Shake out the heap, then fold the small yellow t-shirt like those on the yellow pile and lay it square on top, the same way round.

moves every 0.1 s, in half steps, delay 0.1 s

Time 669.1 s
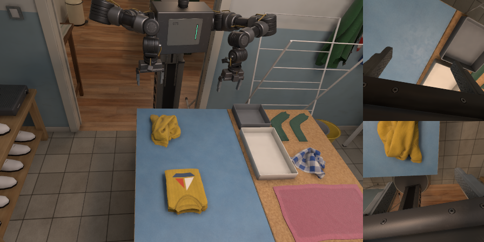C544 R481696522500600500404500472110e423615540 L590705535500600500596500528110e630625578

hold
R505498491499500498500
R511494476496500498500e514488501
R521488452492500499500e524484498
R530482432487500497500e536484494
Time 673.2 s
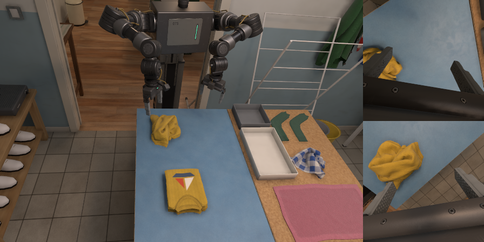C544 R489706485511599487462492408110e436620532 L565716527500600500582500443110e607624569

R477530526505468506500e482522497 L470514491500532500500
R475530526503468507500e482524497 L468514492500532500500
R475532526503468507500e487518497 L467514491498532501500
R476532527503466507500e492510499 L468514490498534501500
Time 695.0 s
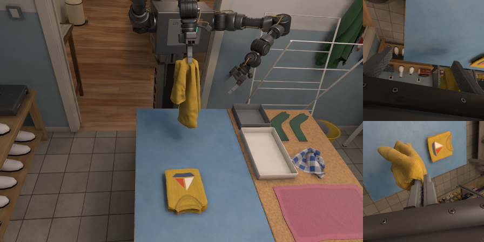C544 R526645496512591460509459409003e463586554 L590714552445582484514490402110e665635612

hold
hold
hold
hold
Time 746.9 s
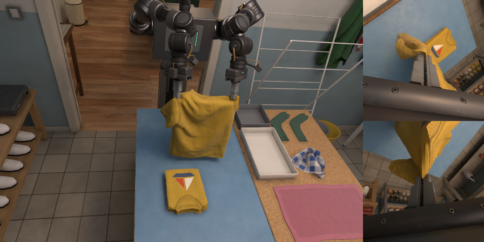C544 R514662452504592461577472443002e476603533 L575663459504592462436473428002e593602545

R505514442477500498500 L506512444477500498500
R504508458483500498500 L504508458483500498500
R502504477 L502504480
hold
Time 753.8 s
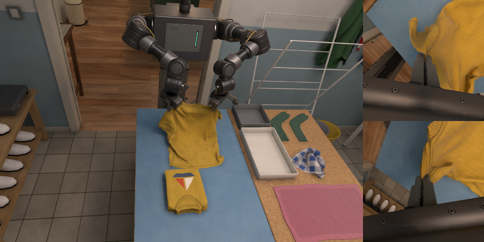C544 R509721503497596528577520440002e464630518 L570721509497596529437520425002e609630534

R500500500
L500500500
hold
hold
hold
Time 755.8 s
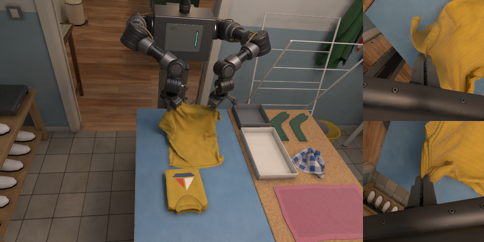C544 R509724505497596527574520436002e462631517 L569724512497596527437519425002e612632534

R495536535494520505500 L497534534494500499500
R494534533494520505500 L498536533494500499500
R497534534493520503500 L498536533492500499500
R497534534493520503500 L497534534492500499500
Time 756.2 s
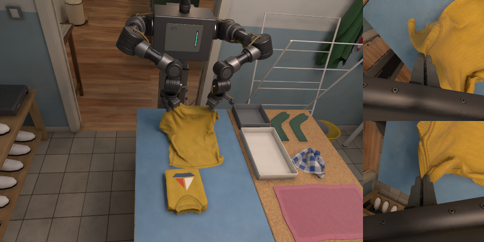C544 R508731511498597522564519426002e457636516 L569730518498597523437517424002e616636535

R495534535493522503500 L497532534492500499500
R497532534491520502500 L497532534492498499500e511514501
R498532533487520500500 L497534534487498500500
R497534534483520498500e487520497 L498534533483496501500
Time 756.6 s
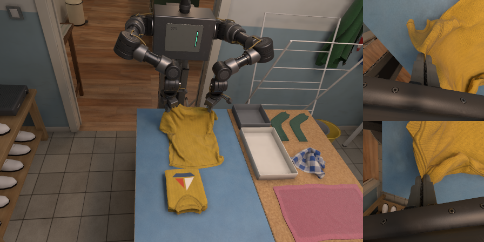C544 R507737518499599517553515417002e454641515 L568737524498598517437512423002e619640535

R495534532481520495500e489518499 L498532533480494501500
R495532532481520495500e490520498 L498532533480492501500
R497532534481518495500 L495532532480494501500
R495530532481518495500 L495532532480494501500
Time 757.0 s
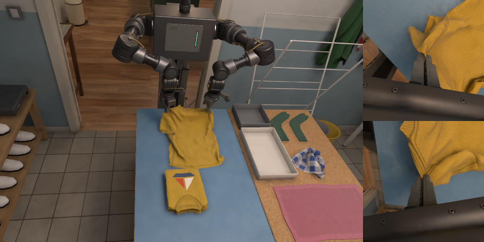C544 R507744524502600505541504409002e452645515 L568744531497600505440502420002e622644535

R495532532479518494500 L495530532477494501500
R495530532478518495500 L497530534476490502500
R495528532478514495500 L498528533477486503500
R497526531478510492500 L498528533478480505500
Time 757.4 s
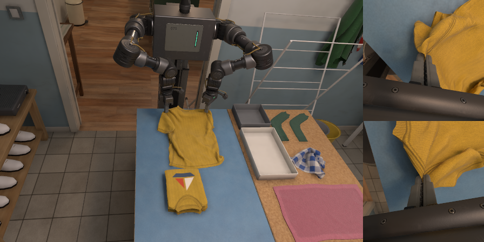C544 R506750530506599491530489405002e454651514 L567750537497599490444490418002e621650534

R497526531477508491500 L498526533478478508500
R495526532477508491500 L497526531476476509500
R496524529477506491500 L497524528476476509500
R496524524480506491500e580530512 L497524525479476509500
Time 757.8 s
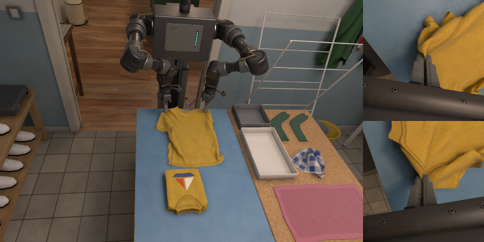C544 R505756537511596473522472407002e466660514 L567756544494596473459473413002e613659531

R498524520481504492500e592524515 L498522520480474511500
R497524515484502493500e595518518 L498522517484474513500e415532484
R499522514487498493500e586516523 L499522514487474516500e406518489
R498518510491498495500 L500520510490476513500e407510490
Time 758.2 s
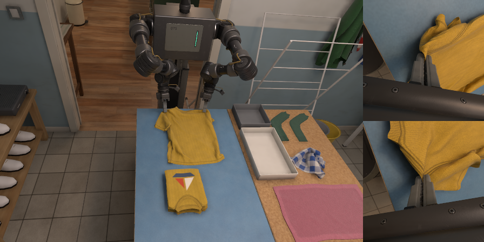C544 R504760541516591462518459410002e483664518 L566760548492591460476460412002e596666528

R499512506492498496500 L500512503493482511500e418496497
L498506501497490505500e450500499
hold
hold
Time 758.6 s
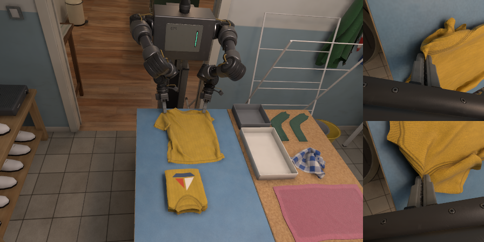C544 R504763542518589458518455412002e489666520 L566763549491589456488455412002e586666528

hold
hold
hold
hold
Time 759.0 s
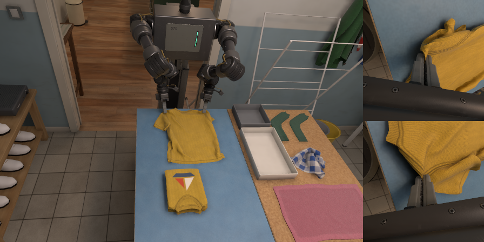C544 R504763542518589458518455413002e489666520 L566762549491589456488455412002e585666528

hold
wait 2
R498504501 L500504500500498503500
R500508503 L500508500500496503500
R501510502 L501512502500494503500
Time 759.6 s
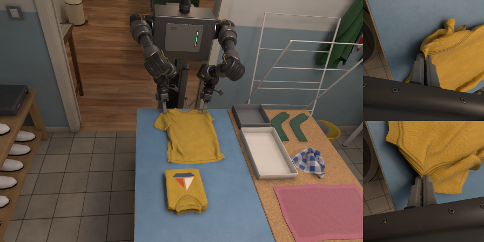C544 R504763542518589458518455413002e489666520 L566763549491589456489455412002e586666528

R501510502502500499500 L500512503500494503500
hold
hold
hold
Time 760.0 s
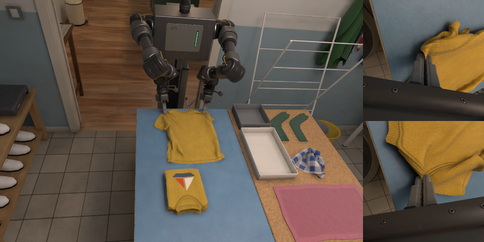C544 R504765542519589458518455412002e487668520 L566765549491589455493454411002e586668528

R501500502
hold
hold
R500500500500500500516 L500500500500500500516
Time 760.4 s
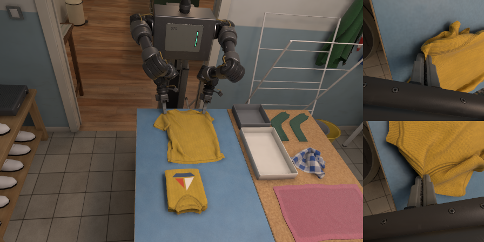C544 R504765542519589459518455412002e487668520 L566765549491589455493454411002e586668528

hold
L500500500
hold
hold
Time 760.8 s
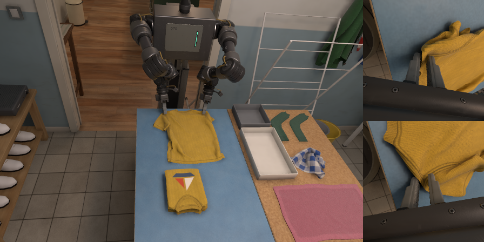C544 R504765542519589459518456412018e487668520 L566765549491589455493454411018e586668528

hold
hold
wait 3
R497490500505500503500 L501490502507498499500
R497478503509500505503 L503478503513496500503
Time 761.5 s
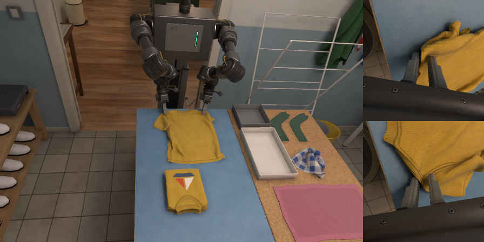C544 R504765542519589459518456412018e487668520 L566765549491589455493455411018e586668528

R497460503519500508500 L503460503521492501500
R499452506523500509505 L501452507527490501505
R497446503525500508500 L499446506528490500500
R495448504522500508503 L498448504524492498503
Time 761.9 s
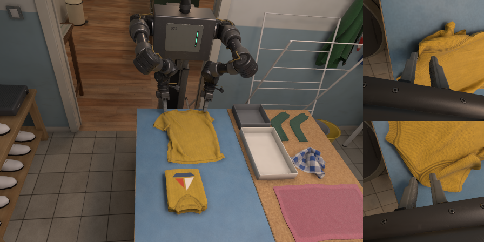C544 R504757543513594470520468407023e477659516 L567757549493595468498468405023e601659529

R496446498518502506500 L501448502519494498500
R498448491512504506503 L505450496513496500503
R496450483508504504500 L511450491510496500500
R494450474508504504503 L514452486509496498503
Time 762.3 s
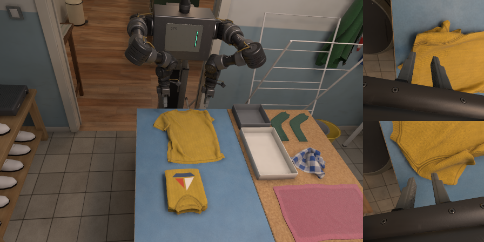C544 R503747542509598480519479404029e467647515 L567747549495598479501479402029e609646531

R492452465508504504500 L515454483509496498500
R490452459508504504503 L515454477509496498503
R491454454507504502500 L518454475509496498500e547446529
R491452448507504502503 L523456471507496499503e542448533
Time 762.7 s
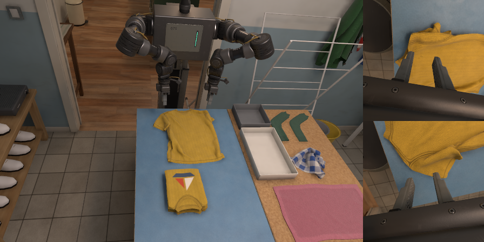C544 R501738535506599485518484403035e457637516 L570738546496599485504485401035e617635535

R489454442508504504500 L527458470507496499500e543452534
R487454436508504504504 L529458466509496498504e546462535
R486456429508504504500 L531458462509496498500e543468534
R487456423508504504503 L533460458509496498503
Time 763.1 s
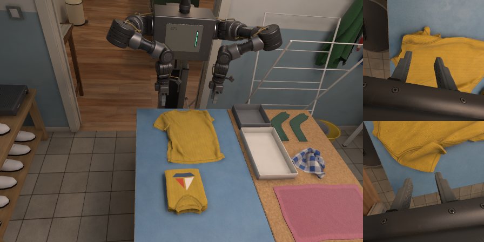C544 R499729524504599490515490402042e447629518 L575730540498599490506490401042e625626541

R486458419508504504500e479472512 L535462454509496498500
R485458415507504502503e486474511 L538464451509496498503
R482462409507504502500e496478508 L539466450509496498500
R482464409507504502500 L539468450509496498500
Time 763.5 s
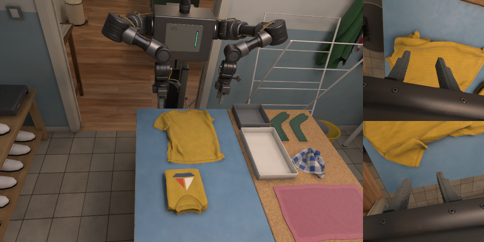C544 R496720508502600496513496401048e441624521 L582722531499600496509496400048e632621547

R484470417505504503500 L534474457
R489478439 L528482467504498499500
R493488467501502502500 L515490483
R498494488 L505496493
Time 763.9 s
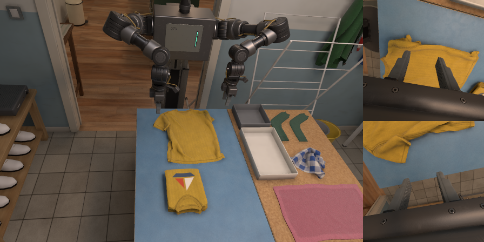C544 R494715493500600499511499401048e443622521 L588718523499600500510500401048e635619550

hold
hold
L500500500
R501508502 L500508503
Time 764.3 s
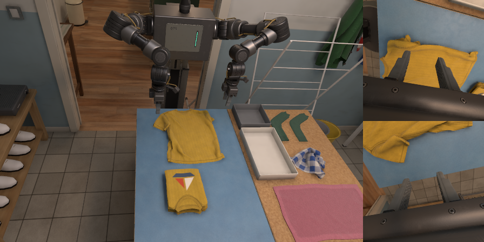C544 R494715493500600500510500401048e444622521 L588717523500600500510500401048e635619550

R505522506 L496522508
R511544514501500502496 L493542516
R516562520 L489560522
R522574524500498500493 L487572526
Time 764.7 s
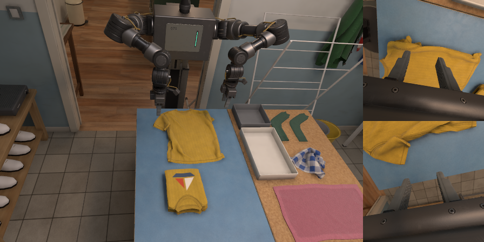C544 R495720494500600500510500401048e444624520 L587723525500600500510500401048e635621549

R523580525 L487578529e486550473
R523580525500500500496 L486578530499500498497e487562472
R520578525 L486576530e495576475
R520578525500500500496e527548489 L486576530
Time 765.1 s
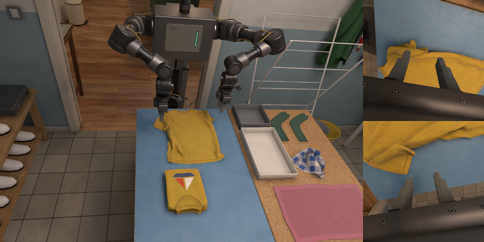C544 R499735499500600500511500401037e448634517 L585738530501600500510500401048e633631544

R522578524 L487576529
R520570522 L489570524
R515554519 L491554520
R507536512 L493534513
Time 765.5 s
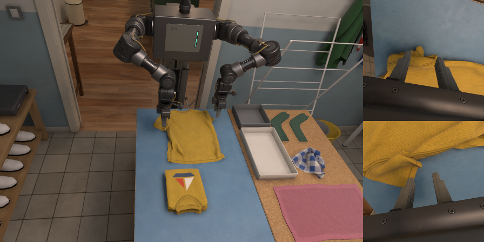C544 R504751504499600500511500401033e454647514 L582753535501600500510500401045e631648539

L496516508
R501504502
hold
hold
R501508502 L500508500
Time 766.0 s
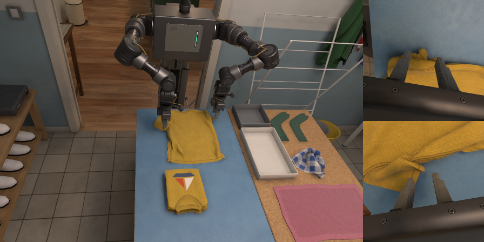C544 R504753504500600500511500401033e455648514 L582755536500600500510500401045e631650539

R501520502 L499520498
R503534503 L497534500
R504542502 L497542500500498500500
R504540502499502498500 L496540501e503548500
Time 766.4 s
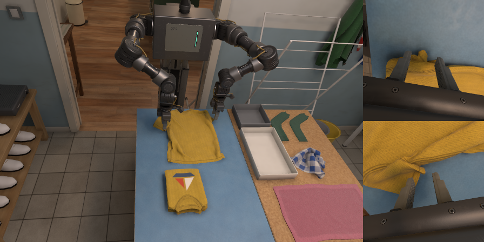C544 R504756505499600500511500401033e456651514 L582759536500600500511500401045e630653538

R503530500 L497530500e508542504
R500516500 Le509528505
L500504500
hold
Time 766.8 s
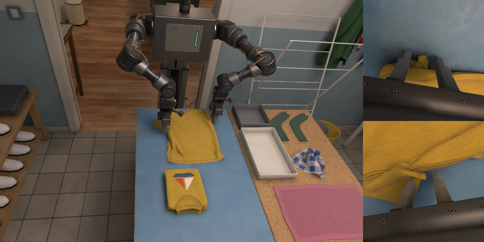C544 R505763505500600500510500401033e457656514 L581765536500600500511500401045e631660539

hold
hold
R500500500 L500500500
R501502502 L500504500
R501506502 L500506500
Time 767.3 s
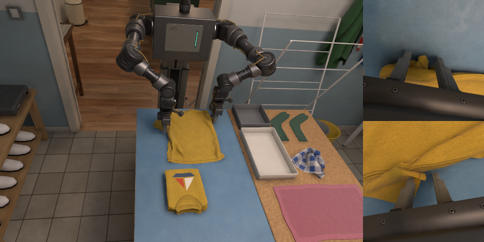C544 R505763505500600500510500401033e457656514 L581765536500600500511500401045e631661539

R500508500 L500508500
R500506500 L500508500
R500506500 L500508500
R500506500 L500508500
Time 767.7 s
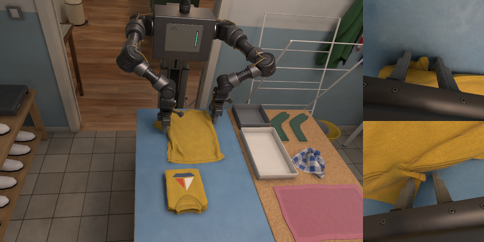C544 R505764505500600500510500401033e457657514 L581766536500600500511500401045e631662539

R500506500 L500508500
R500506500 L498508501
R500498500 L500500500
hold
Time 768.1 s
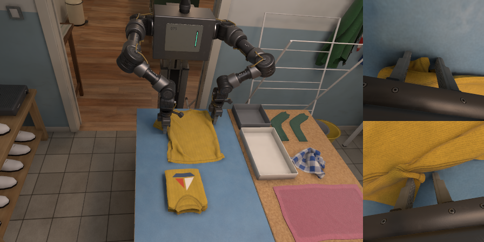C544 R505765505500600500510500401033e457658514 L581767536500600500511500401045e631663539

hold
hold
hold
hold
R500500500500500500492 L500500500500500500490
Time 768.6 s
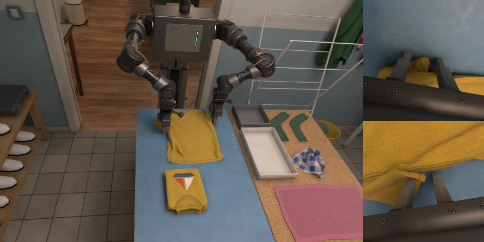C544 R505765505500600500510500401033e457658514 L581767536500600500511500401045e631663539

hold
hold
hold
R500500500500500500494 L500500500500500500491
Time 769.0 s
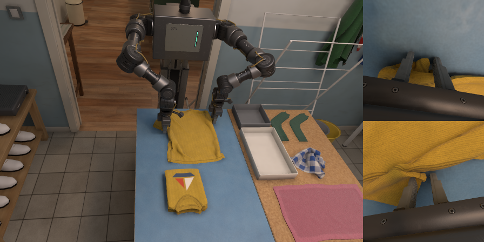C544 R505765505500600500510500401025e457658514 L581767536500600500511500401035e631663539

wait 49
R498500501500500500494 L498500501500500500490
hold
hold
R500500500
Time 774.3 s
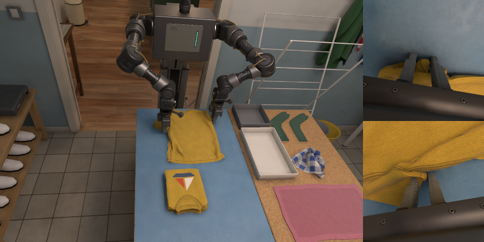C544 R505765505500600500510500401019e457658514 L581767536500600500511500401024e631663539

hold
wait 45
R500500500500500500493 L500500500500500500492
R500500500500500500493
R500500500500500500493
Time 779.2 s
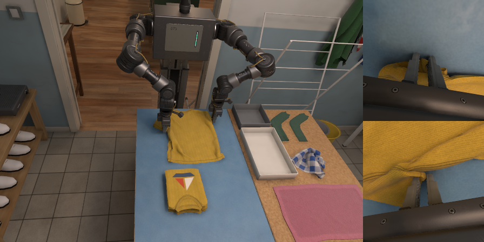C544 R505765505500600500510500401005e457658514 L581767536500600500511500401011e631663539

hold
R500500500500500500505
hold
R500500500500500500495 L500500500500500500495
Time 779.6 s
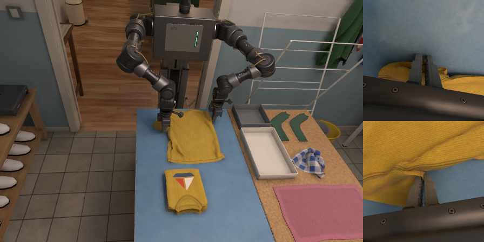C544 R505765505500600500510500401006e457658514 L581767536500600500511500401007e631663539

hold
hold
hold
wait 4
R496496501 L504492502
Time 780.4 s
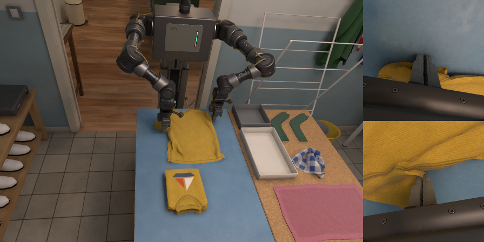C544 R505765505500600500510500401002e457658514 L581767536500600500511500401004e631663539

R491492502 L508484501
R484488500 L513476500
R482488500 L518474500500502500500
R479490499 L521476501
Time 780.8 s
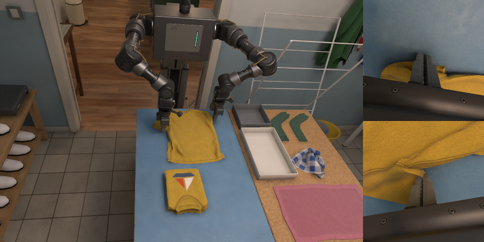C544 R502763505500600500510500401002e454656514 L583763536500600500511500401004e634660540

R477494501 L524482501
R477498501 L524492498
R477502501 L526498497
R477506501 L529504494
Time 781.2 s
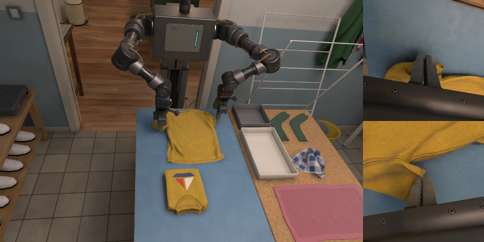C544 R499762505500600500510500401002e451656514 L587761536500600500511500401004e637658542

R477508501 L529506494498500501500
R480508501 L527510496
R486508501 L520510496
R491504502 L512506498
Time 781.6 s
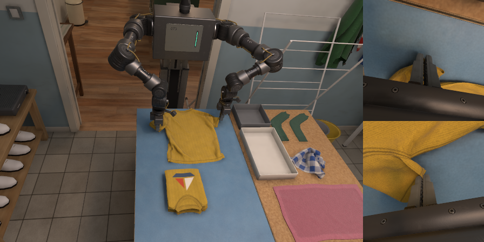C544 R494764505500600500510500401002e447656514 L593762535500600500511500401004e642658546

R496502501 L504502499
L500500500
hold
hold
hold
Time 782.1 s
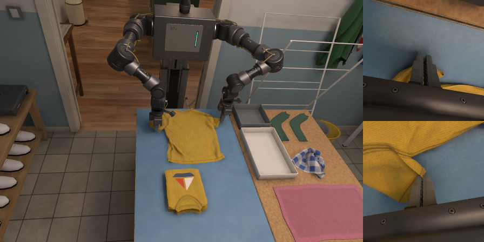C544 R494764505500600500510500401002e446657514 L594763535500600500511500401004e643659546

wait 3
L504502499
R497502500 L507506497
R494506502503498500500e490514500 L513510494e501504504
R491506502e486520501 L516512495e507500505
R493506501 L516510495502500499500e507504505
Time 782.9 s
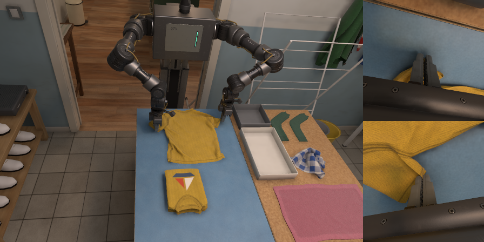C544 R493765505500600500511500401002e446657514 L595764534500600500510500401004e643659547

R494502499 L512506496e505502503
hold
R498502501 L503502500
hold
